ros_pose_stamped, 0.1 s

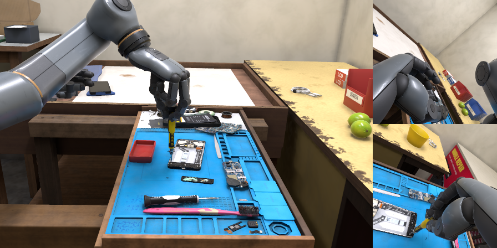R 697 -131 124, 6 -5 -100, 68 -73 7, 4, tips 16 35 123, 24 56 125, 6 54 124, -14 43 56. L 549 23 159, 89 -45 -2, -45 -89 -5, 43, tips 17 -17 124, 26 -76 125, 6 -76 125, -13 -40 67. Camera 451 -746 353, 39 85 -36, 91 -40 3
right_pose: {position: {x: 0.6974, y: -0.1308, z: 0.1242}, orientation: {x: 0.930, y: 0.366, z: 0.019, w: 0.032}}
right_gripper: {position: 0.0036}
right_thumb: {thumb_x: 0.0160, thumb_y: 0.0352, thumb_z: 0.1232}
right_index: {index_x: 0.0243, index_y: 0.0562, index_z: 0.1247}
right_middle: {middle_x: 0.0056, middle_y: 0.0543, middle_z: 0.1245}
right_ring: {ring_x: -0.0136, ring_y: 0.0434, ring_z: 0.0560}
left_pose: {position: {x: 0.5488, y: 0.0231, z: 0.1595}, orientation: {x: 0.692, y: -0.182, z: 0.683, w: 0.147}}
left_gripper: {position: 0.0429}
left_thumb: {thumb_x: 0.0167, thumb_y: -0.0169, thumb_z: 0.1235}
left_index: {index_x: 0.0262, index_y: -0.0764, index_z: 0.1250}
left_middle: {middle_x: 0.0056, middle_y: -0.0762, middle_z: 0.1248}
left_ring: {ring_x: -0.0131, ring_y: -0.0403, ring_z: 0.0667}

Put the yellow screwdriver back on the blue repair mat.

right_pose: {position: {x: 0.6967, y: -0.1312, z: 0.1230}, orientation: {x: 0.947, y: 0.317, z: 0.018, w: 0.038}}
right_gripper: {position: 0.0000}
right_thumb: {thumb_x: 0.0179, thumb_y: 0.0467, thumb_z: 0.1194}
right_index: {index_x: 0.0243, index_y: 0.0500, index_z: 0.1226}
right_middle: {middle_x: 0.0056, middle_y: 0.0499, middle_z: 0.1225}
right_ring: {ring_x: -0.0135, ring_y: 0.0435, ring_z: 0.0559}
left_pose: {position: {x: 0.5490, y: 0.0224, z: 0.1593}, orientation: {x: 0.692, y: -0.183, z: 0.683, w: 0.147}}
left_thumb: {thumb_x: 0.0168, thumb_y: -0.0170, thumb_z: 0.1236}
left_index: {index_x: 0.0261, index_y: -0.0765, index_z: 0.1249}
left_middle: {middle_x: 0.0056, middle_y: -0.0764, middle_z: 0.1248}
left_ring: {ring_x: -0.0132, ring_y: -0.0404, ring_z: 0.0663}
